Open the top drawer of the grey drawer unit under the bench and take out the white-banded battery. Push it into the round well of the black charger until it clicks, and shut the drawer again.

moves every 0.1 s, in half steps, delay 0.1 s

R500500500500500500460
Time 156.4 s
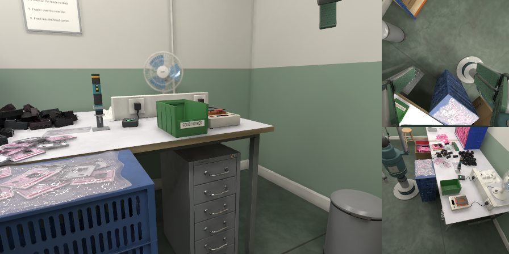C512 R551479350507600495459498409164e433328272

R498512514500508497460
R497532535501520492460
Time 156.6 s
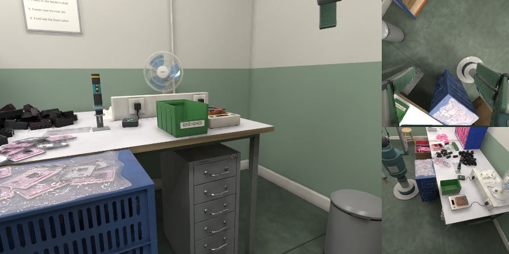C512 R551480351508600495457499410164e434328273

R496550556503530488500
R494564571506538485460
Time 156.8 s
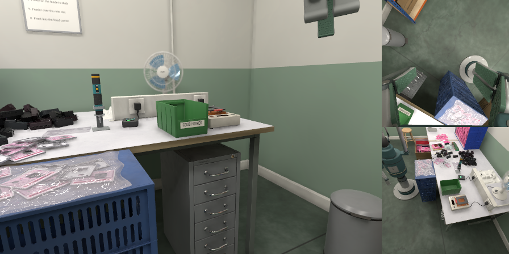C512 R550485357512599494446501416141e437328276

R494572578512542483460
R494572581517544482460
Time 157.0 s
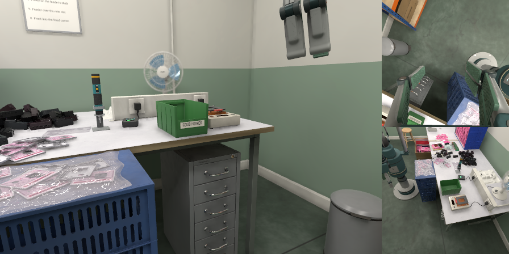C512 R550494366518598494434508426103e442329282

R494570581522544483460
R494570581526542485460
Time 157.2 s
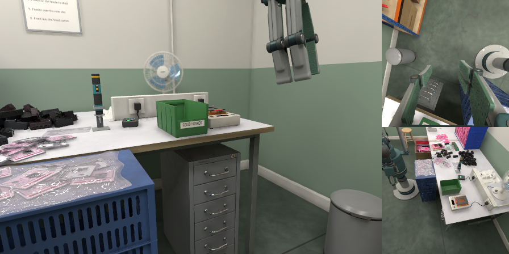C512 R549502375525597497423518439063e447331289

R493570579530540490476
R493572582535540493500
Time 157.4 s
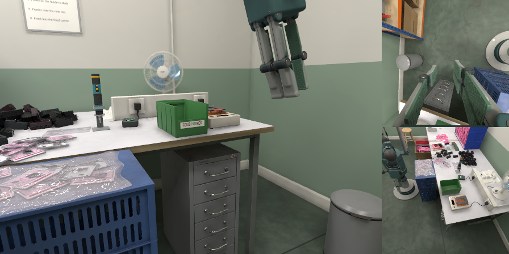C512 R548510383530595503415528454038e451333296

R493572582539540498500
R494572581541538501500
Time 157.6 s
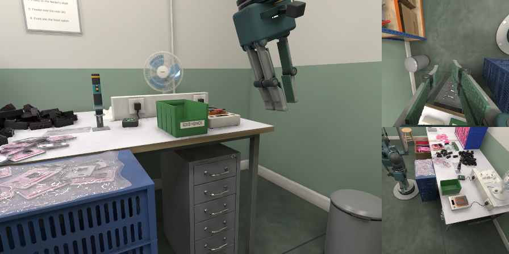C512 R547518392533594511410535473038e456335303

R494572581543536507500
R493572582545536513500
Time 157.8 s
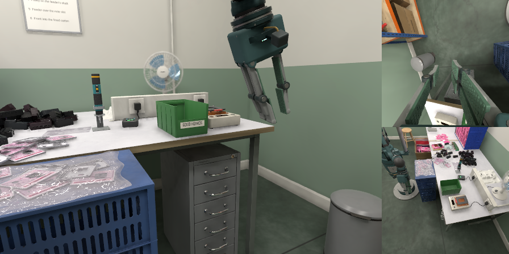C512 R547526401535592520407537492038e462339312

R493570579545536518500
R494570581544534524500
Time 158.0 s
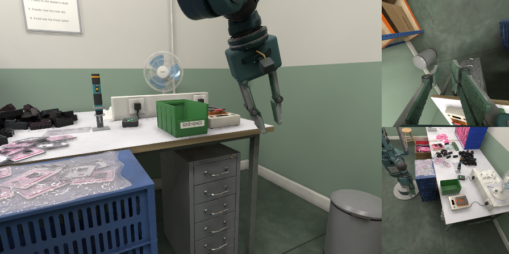C512 R546534410534589530406532511038e468344320

R494572581543532532500
R493572582542530538500
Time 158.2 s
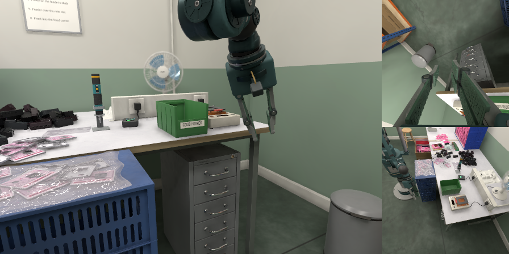C512 R545542419529587541406519527038e475350328

R494572581539528543500
R493572579535528549500
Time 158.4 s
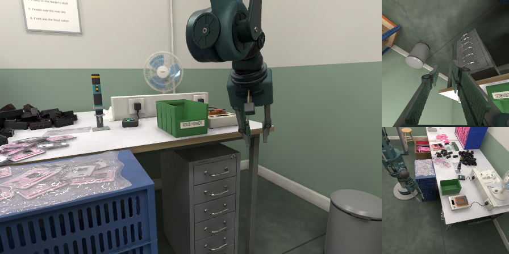C512 R544550428522584550408500540038e483357336

R494572581533526555500
R494570581528522559500
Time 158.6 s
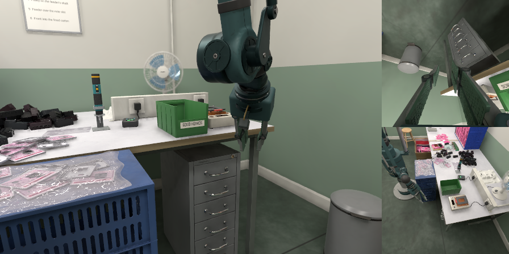C512 R543558437512580559415477548038e492367343

R496570576521520562500
R492568575516518566500
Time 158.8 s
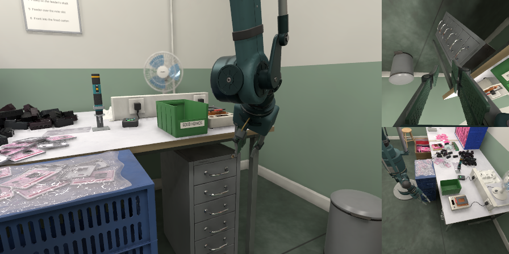C512 R542566446500576565427455552038e500377350

R494564571509516567500
R497560568503512566500
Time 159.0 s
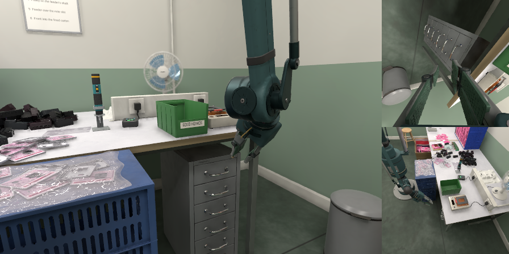C512 R541574454486572568445437555038e507388355

R497550558500508556500
R497538542499506544500
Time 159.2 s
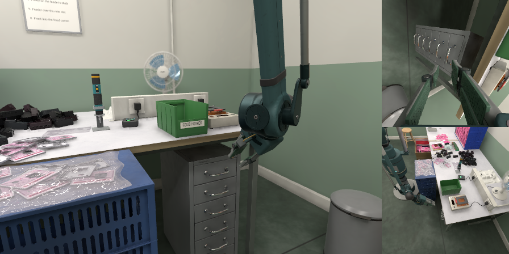C512 R540580461473568569462427557038e513398359

R498520524498504527500
R505508509500500510500
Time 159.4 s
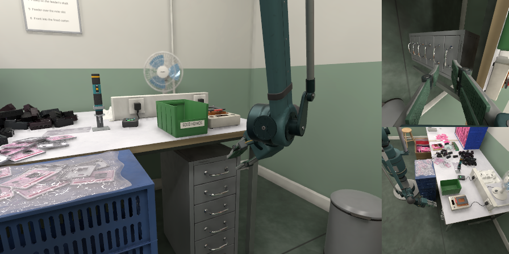C512 R540582464467565568471424558038e516404361

R503498500
hold
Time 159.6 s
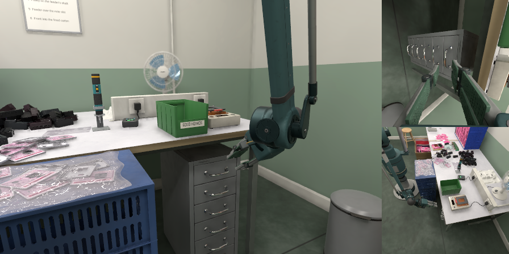C512 R540582464466565569471424558038e516404361

hold
R500506500
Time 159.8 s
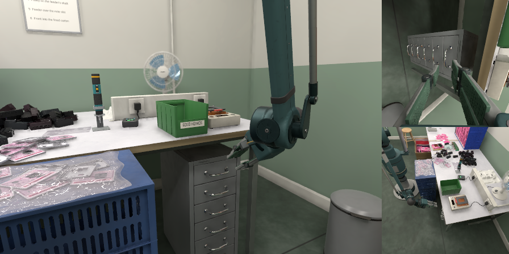C512 R540582464466565569471424558038e516404361

R500520500e502520499
R500536500e502536499
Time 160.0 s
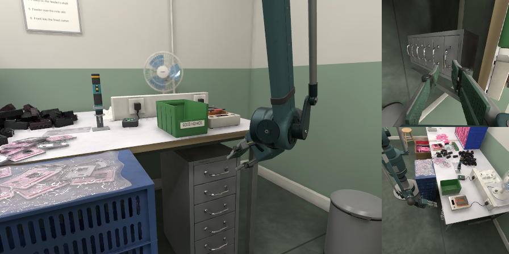C512 R540584464466565569471424558038e517406361

R500544500e502546499
R500542500e502544499
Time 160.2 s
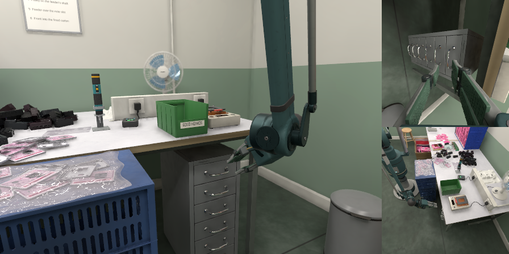C512 R540589464466564569471424558038e517411361

R502536499e500538497
R500524500
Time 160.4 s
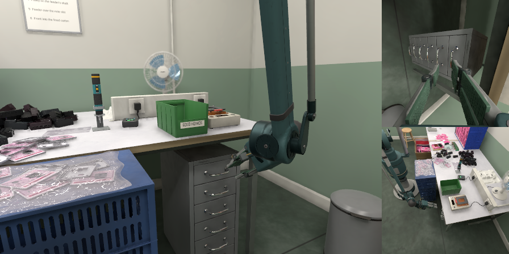C512 R540594464466564569471424558038e516416361

R500508500
hold
